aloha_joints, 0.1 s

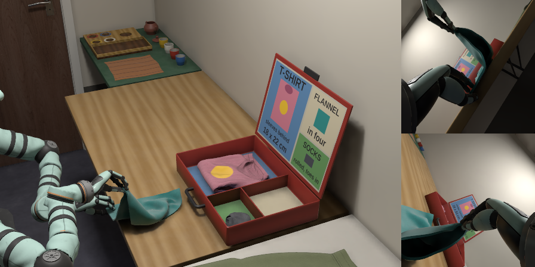R joints 73 77 -58 143 24 -79 91, 542 -147 940, 74 0 -67, 59 47 65, 0, tips 11 36 105, 18 42 105, 3 43 106. L joints 70 27 -85 115 4 -117 121, 514 -30 784, 79 0 -62, -60 26 -76, 13, tips 13 -26 104, 18 -52 106, 3 -51 105. Torso joints 124. Base. Camera 291 -1420 1882, 32 80 -51, 92 -38 -2
[1.226, 0.475, -1.487, 2.006, 0.064, -2.038, 2.113, 0.16, 0.013, -0.026, 0.104, 0.018, -0.052, 0.106, 0.003, -0.051, 0.105, 1.281, 1.345, -1.020, 2.503, 0.424, -1.370, 1.582, 0.00, 0.011, 0.036, 0.105, 0.018, 0.042, 0.105, 0.003, 0.043, 0.106, 0.124, 0.000, 0.000, 0.000]

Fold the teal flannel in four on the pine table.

[1.227, 0.474, -1.484, 2.008, 0.065, -2.039, 2.109, 0.04, 0.013, -0.030, 0.104, 0.018, -0.044, 0.105, 0.003, -0.046, 0.105, 1.282, 1.346, -1.020, 2.503, 0.425, -1.370, 1.581, 0.00, 0.018, 0.077, 0.079, 0.014, 0.014, 0.088, 0.005, 0.027, 0.097, 0.123, 0.000, 0.000, 0.000]
